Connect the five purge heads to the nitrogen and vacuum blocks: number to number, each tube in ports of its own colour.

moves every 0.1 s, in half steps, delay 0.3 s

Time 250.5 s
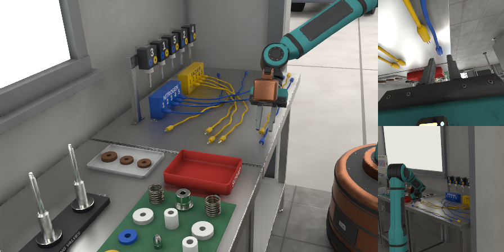C527 R550634494477577440593500464027

hold
hold
R503498501500500500473
hold
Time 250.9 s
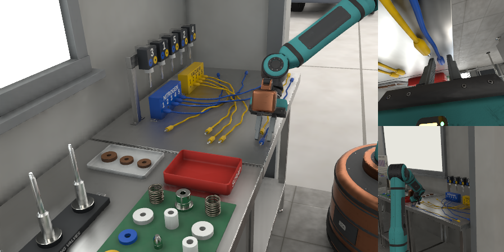C527 R549640493476577441592500462027

hold
hold
hold
hold
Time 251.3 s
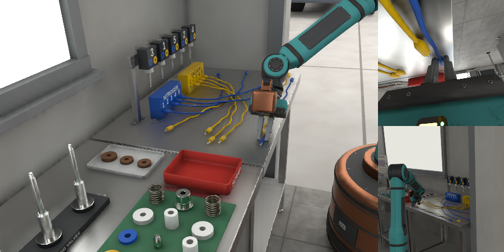C527 R549640493476577441592500462013

R500480500
R497462503500504500500
R482446518500514500500
R466446534500528500500
R449456549498538501500
R442468554498544501500
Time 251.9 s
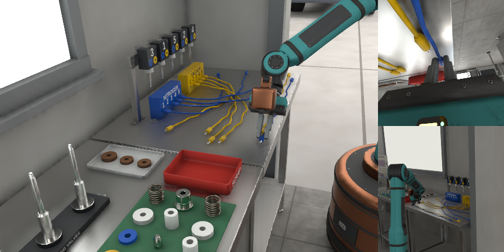C527 R549638493476577441592500461013

R439476558501546502500
R439480560501548502500
R440482559501548502500
R440486559501548501500
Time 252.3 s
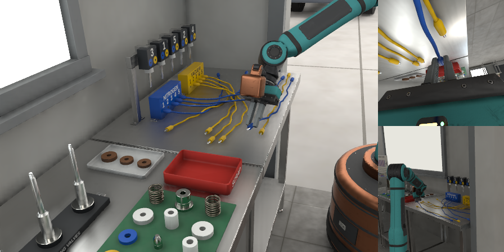C527 R542631500465576446583499445013

R439490560501548501500
R440494562502548501500
R441496561502548501500
R440496562501548503500
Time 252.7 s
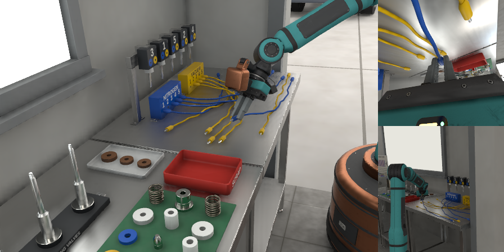C527 R531628510451577458565499424013

R442496562501548503500
R442498562499548502500
R443498562500548500500
R443500561502548501500
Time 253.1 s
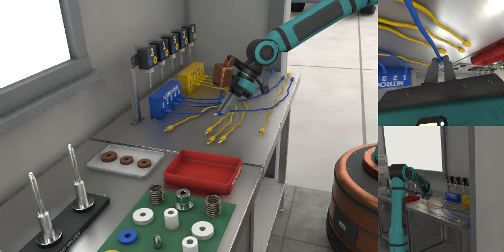C527 R519628521441577476538499407013

R444504562502548500500
R445508563502548500500
R446510564502548502500
R444514564502548502500
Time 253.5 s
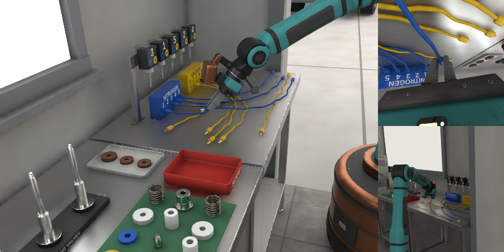C527 R509628532436577493510499401013

R442514562502548502500
R440518561500544500500
R434520555500534500500
R432522547500522500500
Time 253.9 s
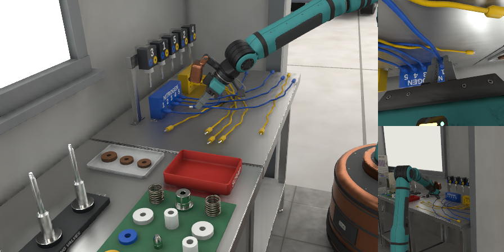C527 R499631543437577511482500402013

R443518532
R459508522
R478498511
hold
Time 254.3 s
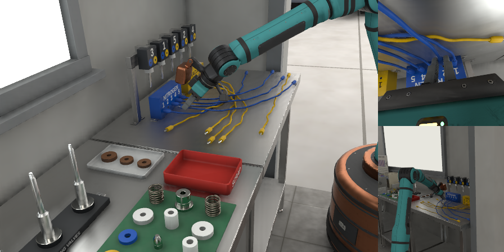C527 R487635552440577523464499407013

hold
hold
R496498501502500506500
R491500504503500507500
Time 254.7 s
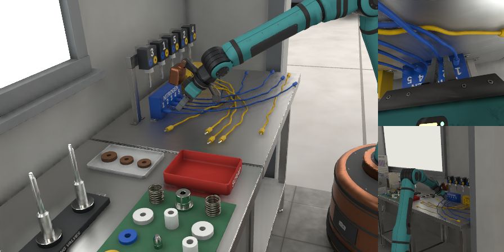C527 R483636554440577523463500407013

R485500506503500507500
R484498509
R482496509
R482496509501500502500
R478498511501500504500
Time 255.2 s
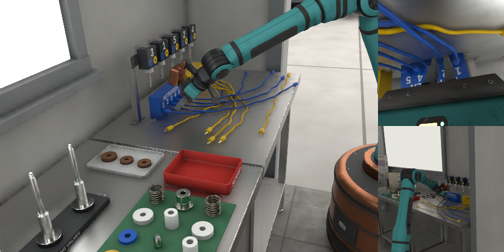C527 R482636554438575524463500407013

R475498514503500507500
R470498516504500509500
R470498516
R469498514
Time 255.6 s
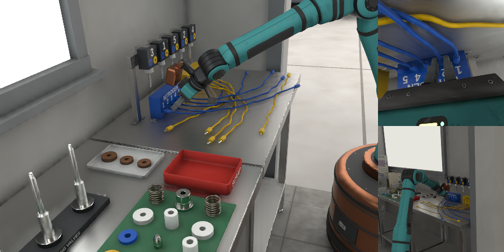C527 R479636555438574525463500407013

hold
R490498506499500503500
R500496500498500501500
R504496499
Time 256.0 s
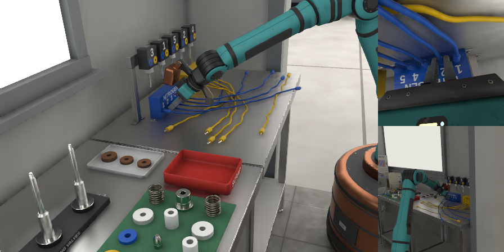C527 R476636556437573526463500407013

R506496500500500500500
hold
R505496502
hold
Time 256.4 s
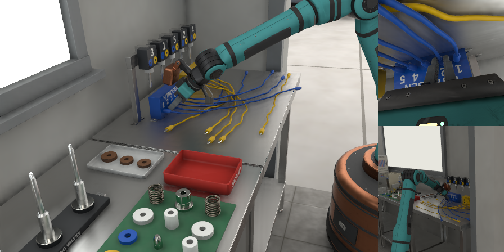C527 R476636556437574525463500407013

hold
R505496502500500500511
hold
R506496500
hold
R507490497
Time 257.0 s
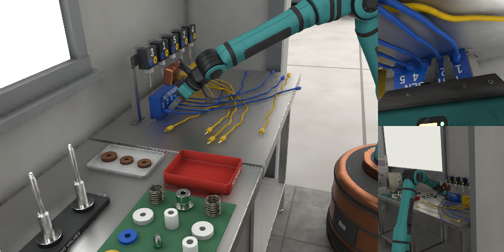C527 R476636556437574525463500407019

R517476495
R539460500500504500506
R564448509500512500500
R587450530500522500500
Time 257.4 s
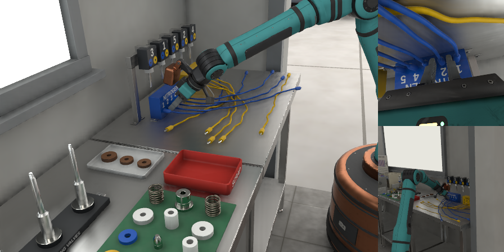C527 R477636556437574524463500407024

R602464552500532500500
R609480573499538498500
R611490582499542498500
R613492584499542498500
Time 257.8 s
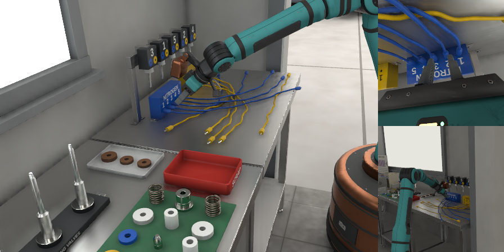C527 R486629557439574528458500409030

R616492583501544497500
R615492585500544497500
R615496585500544497500
R617498584501544499500
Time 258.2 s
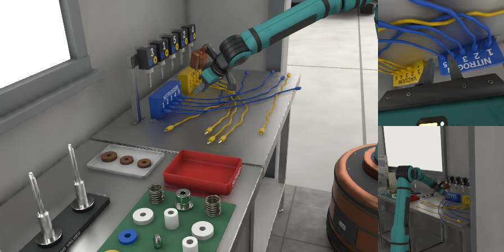C527 R504626570447574541438499421030

R616498582501544498500
R617498584500544500500
R616500582498544499500
R617500581498544499500
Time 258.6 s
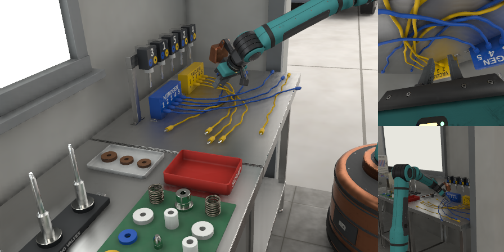C527 R524626584459575552421499439030

R618500581499544497500
R618500582499544497500
R618500581501544498500
R617502580501544498500
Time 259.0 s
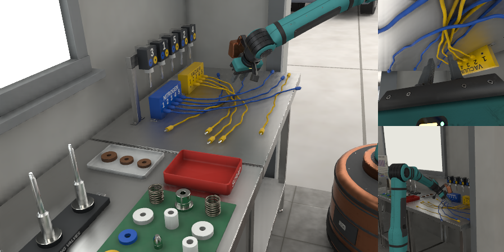C527 R543626598474575560408499461030

R616504579500544498500
R616504579498544498500
R616506579498544500500
R617506577500544500500
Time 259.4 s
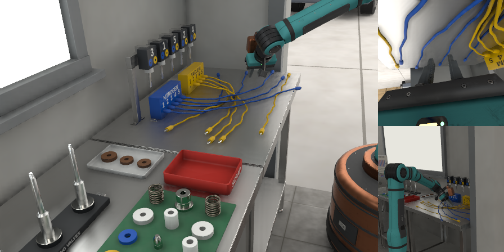C527 R563626612490576565401499486030

R616508576500544500500
R609508570500540498500
R595506562500536498500
R576506549500528498500
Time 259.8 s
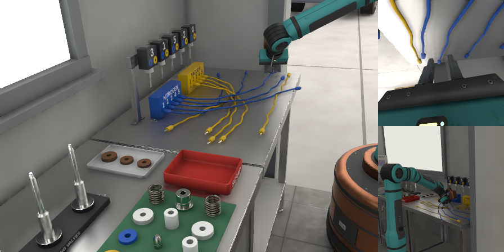C527 R583628625507576564401499512030

R555504536500520500500
R533500522500514500500
R517500511
hold
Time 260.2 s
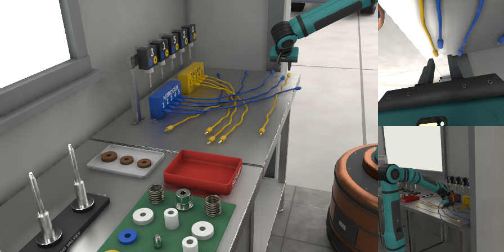C527 R599629636521576561406500533030

hold
hold
hold
hold
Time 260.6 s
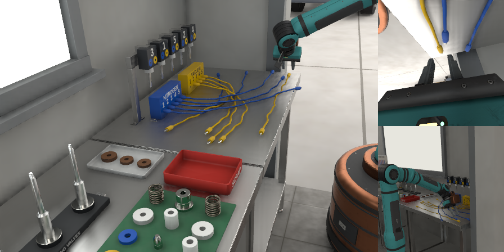C527 R603630639524577559408500538030

R507510512500498500497
R513524525
R515544531
R513552527500498500500
R509546516
R506532509
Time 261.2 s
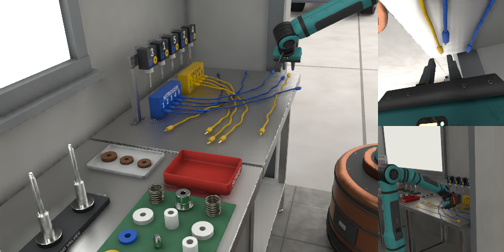C527 R604631640524576560408500538027

hold
hold
R502500499
R502498499500500500473
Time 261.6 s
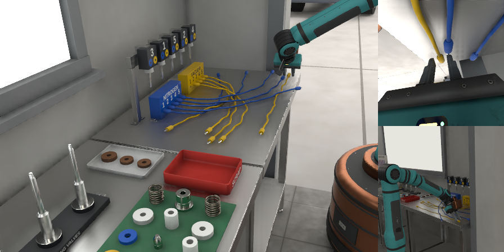C527 R606640644524576560407500537027

hold
hold
hold
hold
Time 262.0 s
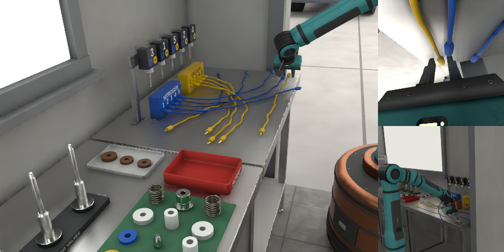C527 R606640644524576560407500537019

hold
R499480498
R494462496500496500500
R471448488500486500500
R446448476500472500500
R420458468500462500500
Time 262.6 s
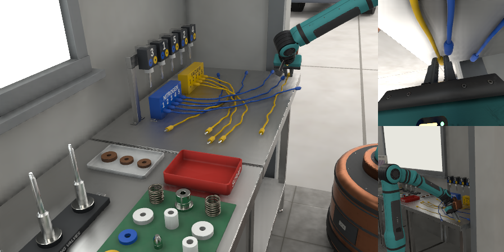C527 R605639644524576560407500537013

R408468462501456502500
R405476460500454502500
R405482459500452502500
R402486457500452502500
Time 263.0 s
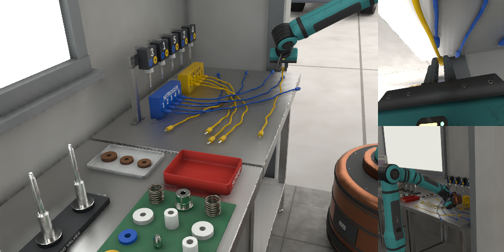C527 R596631640514576563402501522013

R402490458498452502500
R403492457498452502500
R404494457498450502500
R404496456500450502500
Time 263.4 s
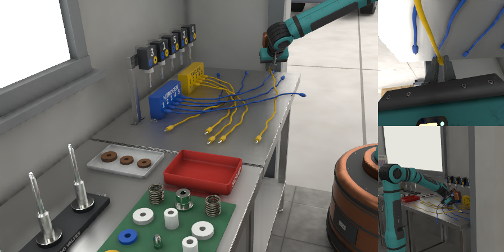C527 R579628633496576565400500494013

R404498456500452500500
R403498456499452502500
R404498455499452502500
R405500454499452502500
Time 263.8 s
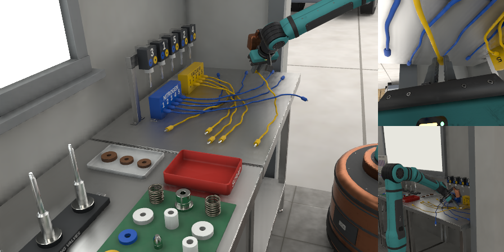C527 R562628626478577561406500466013

R404502454499452502500
R403506454499450502500
R405508453499450502500
R407512453499452501500
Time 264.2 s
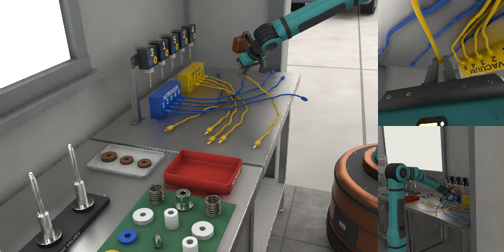C527 R545628618462577552419501441013

R407514453499452501500
R404516455498452501500
R403518461500454503500
R408522479499466503500
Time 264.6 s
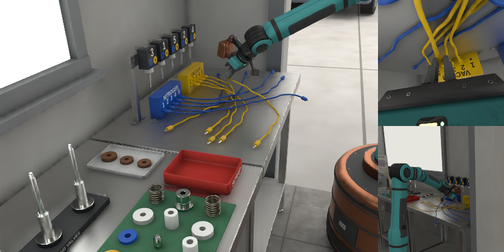C527 R529630610449577539439501421013

R415524497499478503500
R432518511
R454508515
R476498510
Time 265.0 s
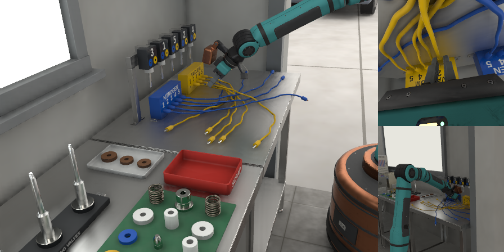C527 R514633604442577527459500409013

R493498505
hold
hold
R495498504501500504500
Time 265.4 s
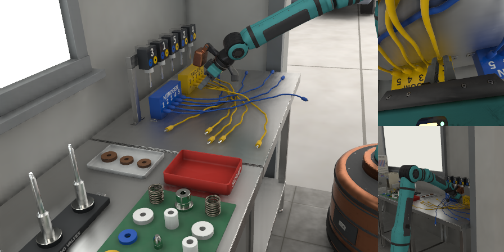C527 R504636606440576524463500407013

R487500505503500507500
R483500507
R481498507
R482496509
R480496510501500502500
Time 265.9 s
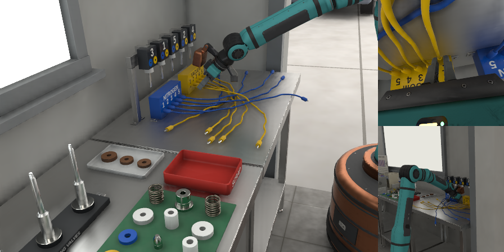C527 R503636606439575524463500407013

R478498511501500504500
R475498512503500507500
R471498514503500507500
R467498515503500507500
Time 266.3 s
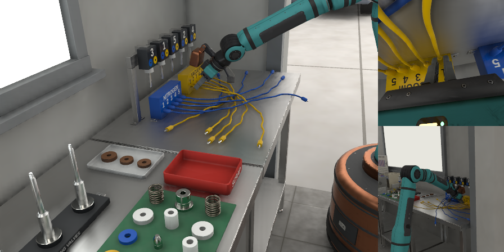C527 R499636607438574524463500407013

R469498514
hold
R488498507500500504500
R499496503498500501500
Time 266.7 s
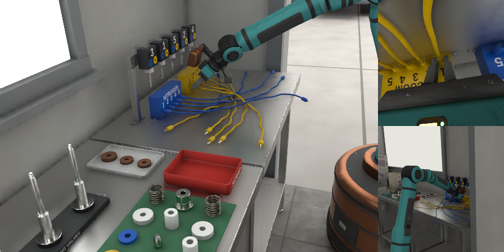C527 R497636608437573525463500407013

R504496500
R506496500
R506498500
hold
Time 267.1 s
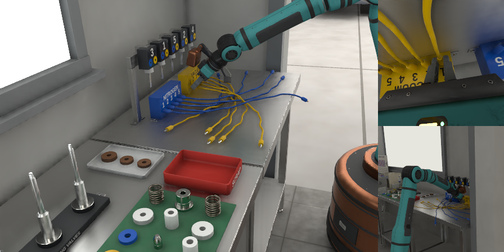C527 R497636608438574524463500407013

hold
R503496501500500500500
hold
hold
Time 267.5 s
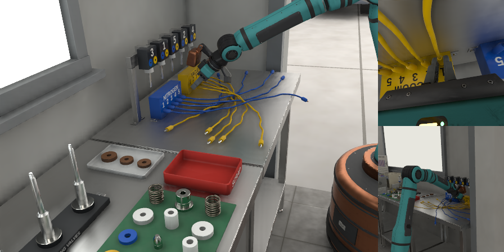C527 R497636608437574524463499407013

hold
hold
hold
hold
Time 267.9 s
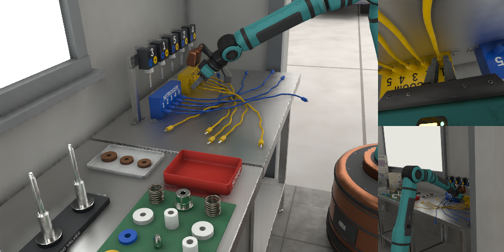C527 R497636608437574524463499407013

hold
R503496501500500500511
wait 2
R510488498
R521474494
R541450484
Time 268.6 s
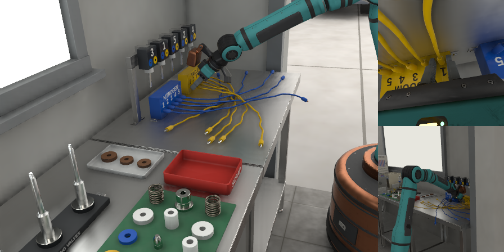C527 R497636608437574524463499407024

R557426475
R571410463499500498500
R579402456
R583400450499500496500
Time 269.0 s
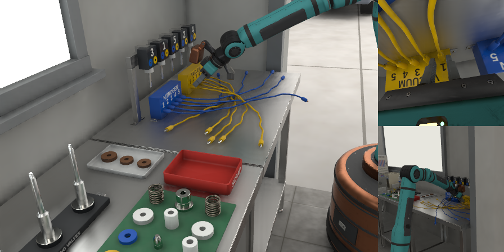C527 R501631607437574524463499407024

R582400451
R579396449499500496500
R575392451499500496540
R571388450499500496540
